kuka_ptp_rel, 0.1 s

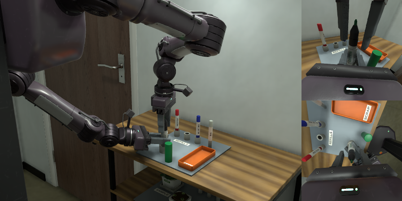R joints 62 31 -88 78 -72 -21 35, 481 -147 109, 0 0 -100, -99 -15 0, 50. L joints 16 1 -68 46 18 22 -154, 486 -150 57, 67 -72 -18, -73 -68 -1, 23. Torso joints 945. Base. Camera -541 -726 639, 80 50 -34, 52 -85 -1

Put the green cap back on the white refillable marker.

R: PTP_REL {A1 0.50, A2 0.42, A3 0.43, A4 0.96, A5 -1.00, A6 0.12, A7 0.68}
L: GRIP(0.0)
